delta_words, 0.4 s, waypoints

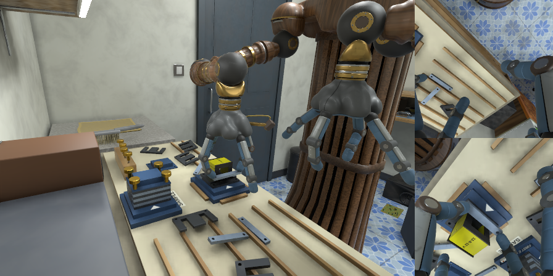R 63 296 627, 1 100 1, -88 1 -48, 75, tips 0 -46 179, 121 0 175, 0 48 179, -122 0 175. L 297 206 504, 0 100 0, 87 0 49, 88, tips 0 54 179, 146 0 157, 0 -54 179, -146 0 158. Camera 391, 1 31 95, 100 -2 0

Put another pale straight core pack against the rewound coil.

R left 1 down 11 away 1 tipaway 0 close 15t500512496i500500500m500481494r500500500 L right 0 tipaway 0 open 1t500500500i500500500m500500500r500500500
